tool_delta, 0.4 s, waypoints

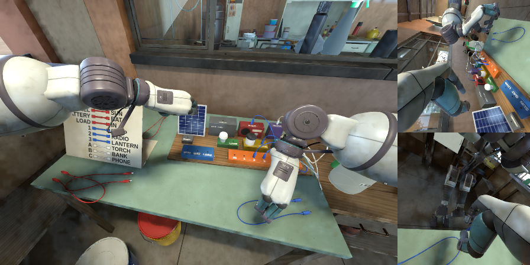R 202 440 182, -1 100 0, -61 0 -79, 9, tips 24 37 133, 26 79 135, 9 54 93. L -49 279 426, 16 69 71, -99 13 10, 11, tips 21 -36 153, 23 -81 155, 8 -54 93. Base. Camera 586, 0 66 75, 100 0 0

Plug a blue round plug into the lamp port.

R501514616499501468500i500500500m499500500 L500500500500500500499t500500500i499500500m500500500 B500500500
